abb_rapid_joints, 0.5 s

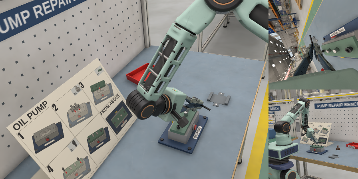R joints 4 53 30 102 -57 95 -101, 406 -69 124, -33 -80 -50, 18 46 -87, 5. Torso joints 359. Base. Camera 194 620 702, 47 -68 -57, -86 -50 -11
MoveAbsJ [4.2,52.6,29.7,102.5,-56.8,95.3,-100.7], vmax, fine, tool0;
g_MoveTo 5.4;
Set_torso [359.0];
Set_base [0.0,0.0,0.0];

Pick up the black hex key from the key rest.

MoveAbsJ [4.2,53.2,29.5,102.0,-57.0,95.1,-100.6], vmax, fine, tool0;
g_MoveTo 0.3;
